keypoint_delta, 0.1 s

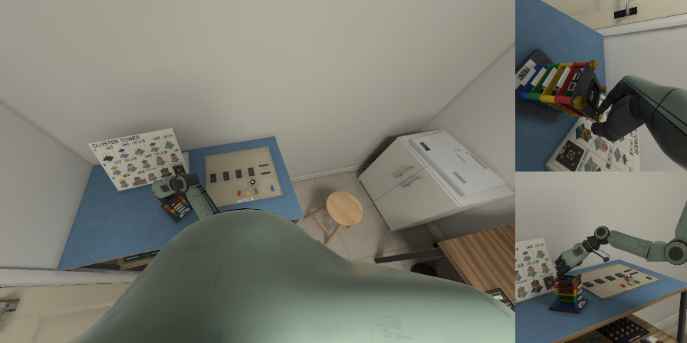R -459 786 407, -34 69 63, -88 0 -48, 10, tips 20 35 149, 21 77 150, 8 52 89, -14 49 80. Base. Camera 941, 0 85 53, 100 0 0

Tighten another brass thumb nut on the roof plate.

R500500500494500497507500504t500505500i500494500m500500500r500500500 B500500500
